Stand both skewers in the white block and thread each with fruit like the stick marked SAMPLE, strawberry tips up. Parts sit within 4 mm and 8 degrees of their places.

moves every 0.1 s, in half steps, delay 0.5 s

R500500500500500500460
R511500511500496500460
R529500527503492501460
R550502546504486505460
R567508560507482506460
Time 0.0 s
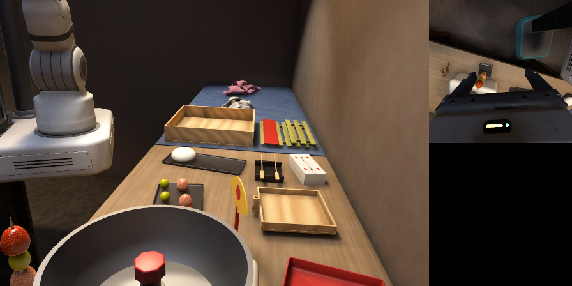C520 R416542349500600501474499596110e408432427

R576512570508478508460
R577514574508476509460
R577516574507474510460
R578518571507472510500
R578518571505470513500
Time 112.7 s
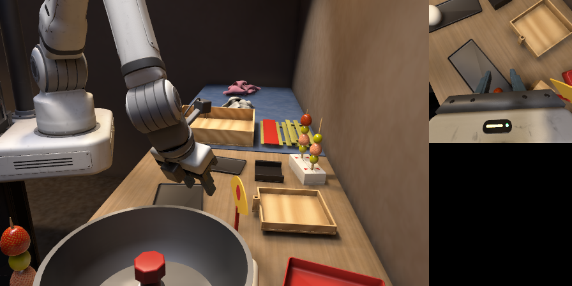C520 R494580394531583546583500444042e445452406

hold
hold
R501500502
hold
hold
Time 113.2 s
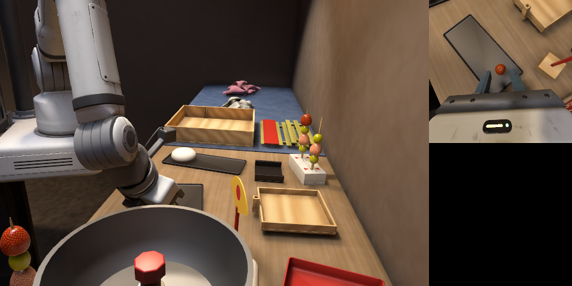C520 R484589385533582548583500444042e442459396

hold
R505512507
R510524513
R512532517
R512532517
R511526515
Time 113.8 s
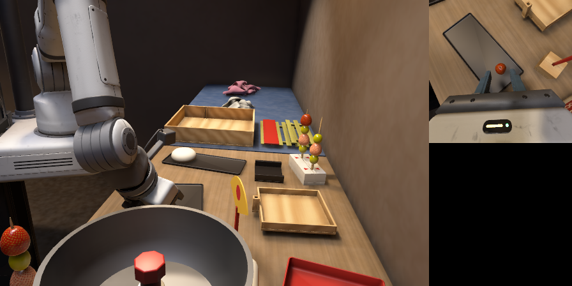C520 R484589385532582547583500444042e442459396

R507520512
R505512507
hold
R500502500
R500500500500500500497
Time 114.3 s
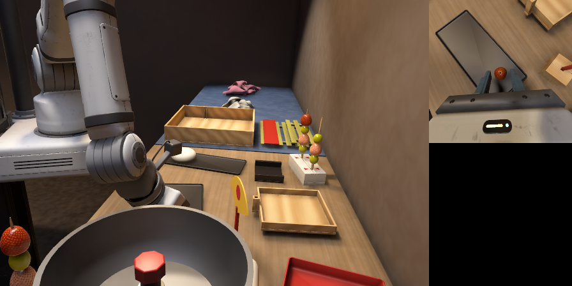C520 R487596389532582547583500444042e447463394

hold
hold
R500500500500500500497
hold
R500500500500500500497
hold
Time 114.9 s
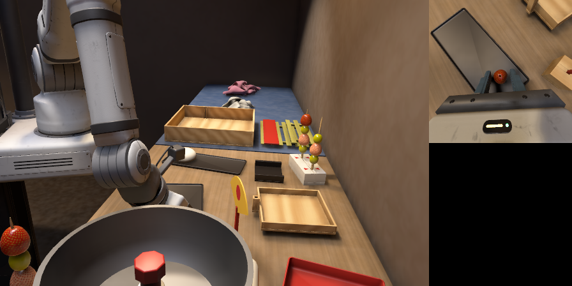C520 R487598390532582547583500444041e448465394

R500500500500500500497
hold
hold
R500500500500500500497
hold
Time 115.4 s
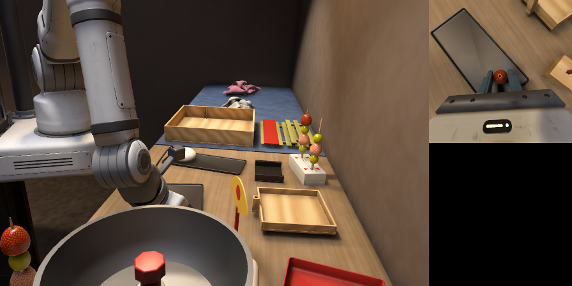C520 R488598390532582547583500444033e448465394

hold
R501476502
R507450506
R526434521496500502500
R551434539494500502500
R568438552494502502500
R574444556495502504500
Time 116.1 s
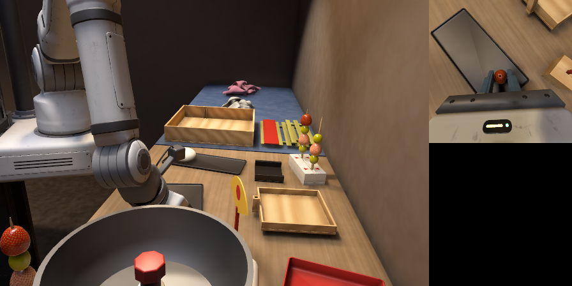C520 R488596390532582547583500444029e447463394

R576446557497502503500
R579450558499502503500
R580452559498504501500
R580454559498506501500
R582454559499506498500
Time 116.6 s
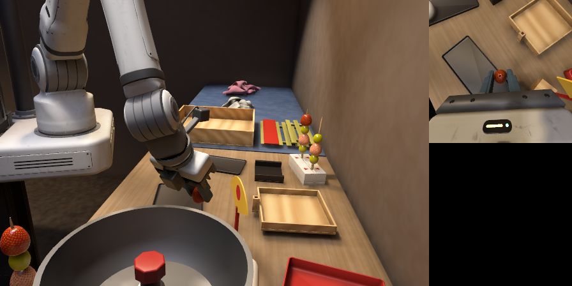C520 R501580400531585543582499443029e449451411

R582458561501506497500
R582458561501506497500
R583458562501508497500
R583460562503508497500
R583462562504508498500
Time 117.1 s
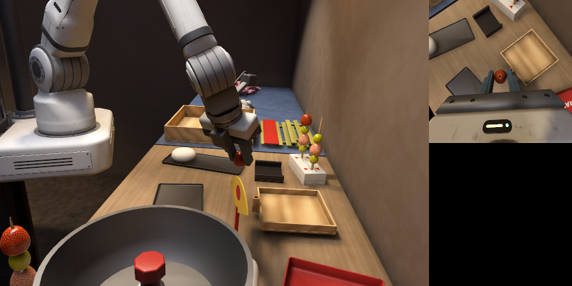C520 R523567416531586540580500440029e454446426

R583464562506510498500
R582466565505510496500
R579470564504508494500
R575476559505506496500
R556486546505502496500
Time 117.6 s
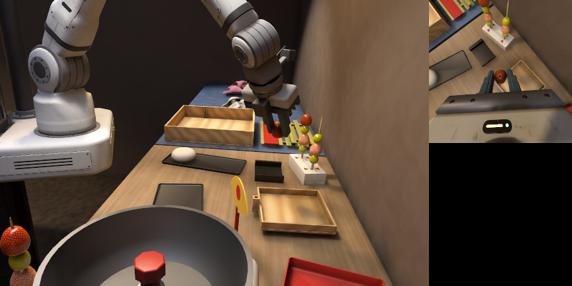C520 R546556433534585539576500435029e459446437

R535494531
R518498516
R509498507
R503500501
hold
